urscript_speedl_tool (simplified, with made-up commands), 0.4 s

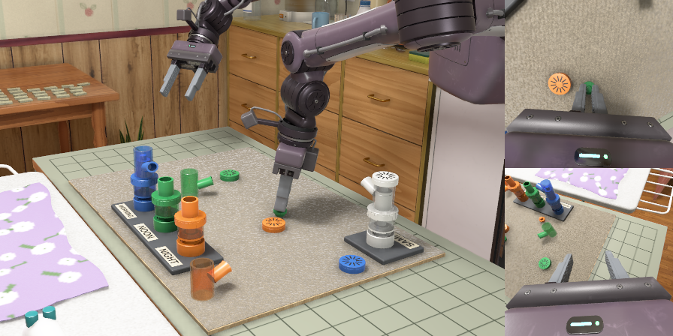R -162 347 1413, -36 71 -61, -86 0 51, 58. L 57 476 1106, -17 99 3, 19 0 98, 10. Base. Camera 1371, 0 35 94, 100 -1 0

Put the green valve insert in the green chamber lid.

right: speedl(in_tool([0.000, 0.000, 0.000, 0.00, 0.00, 0.00]), a=5)
right: rq_move(121)
left: speedl(in_tool([0.037, -0.017, -0.054, 0.00, 0.00, 0.00]), a=5)
left: rq_move(237)
set_base([0.000, 0.000, 0.000])
